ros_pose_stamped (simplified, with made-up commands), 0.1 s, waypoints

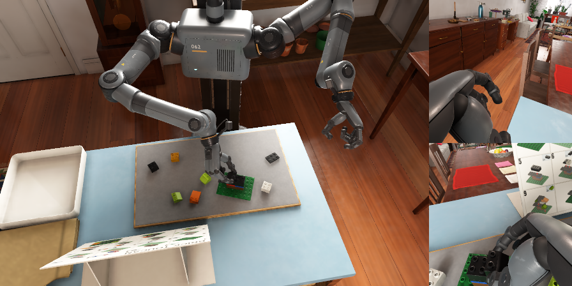R 554 108 82, 9 63 -77, 96 -27 -11, 14, tips 17 25 123, 25 65 124, 6 45 64, -14 42 56. L 498 438 243, 56 -37 -74, -56 -83 -1, 26, tips 17 -17 107, 27 -75 109, 6 -44 74, -13 -40 67. Base. Camera 1116 147 1029, -59 -10 -80, -12 99 -3
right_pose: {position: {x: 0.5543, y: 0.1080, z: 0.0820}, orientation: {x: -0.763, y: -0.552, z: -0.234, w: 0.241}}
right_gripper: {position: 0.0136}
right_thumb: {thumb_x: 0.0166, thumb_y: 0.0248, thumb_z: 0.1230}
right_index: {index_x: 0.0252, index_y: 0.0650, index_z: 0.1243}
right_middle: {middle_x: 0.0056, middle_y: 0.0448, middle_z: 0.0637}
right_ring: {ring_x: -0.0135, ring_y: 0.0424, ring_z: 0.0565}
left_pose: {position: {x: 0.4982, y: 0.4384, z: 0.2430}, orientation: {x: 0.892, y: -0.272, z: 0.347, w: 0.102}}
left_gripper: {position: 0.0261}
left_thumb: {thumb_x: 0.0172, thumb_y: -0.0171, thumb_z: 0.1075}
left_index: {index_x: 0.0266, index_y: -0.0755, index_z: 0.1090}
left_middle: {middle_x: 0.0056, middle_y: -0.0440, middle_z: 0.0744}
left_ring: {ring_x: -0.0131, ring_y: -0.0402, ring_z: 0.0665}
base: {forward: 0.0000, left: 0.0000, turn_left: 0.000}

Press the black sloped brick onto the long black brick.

right_pose: {position: {x: 0.5553, y: 0.1076, z: 0.0797}, orientation: {x: -0.767, y: -0.552, z: -0.226, w: 0.237}}
right_gripper: {position: 0.0003}
right_thumb: {thumb_x: 0.0166, thumb_y: 0.0238, thumb_z: 0.1230}
right_index: {index_x: 0.0251, index_y: 0.0659, index_z: 0.1243}
right_middle: {middle_x: 0.0056, middle_y: 0.0438, middle_z: 0.0649}
right_ring: {ring_x: -0.0134, ring_y: 0.0424, ring_z: 0.0564}
left_pose: {position: {x: 0.5011, y: 0.4394, z: 0.2417}, orientation: {x: 0.893, y: -0.272, z: 0.345, w: 0.103}}
left_gripper: {position: 0.0260}
left_thumb: {thumb_x: 0.0173, thumb_y: -0.0170, thumb_z: 0.1071}
left_index: {index_x: 0.0270, index_y: -0.0760, index_z: 0.1089}
left_middle: {middle_x: 0.0056, middle_y: -0.0440, middle_z: 0.0745}
left_ring: {ring_x: -0.0133, ring_y: -0.0403, ring_z: 0.0655}
base: {forward: 0.0001, left: 0.0000, turn_left: 0.000}
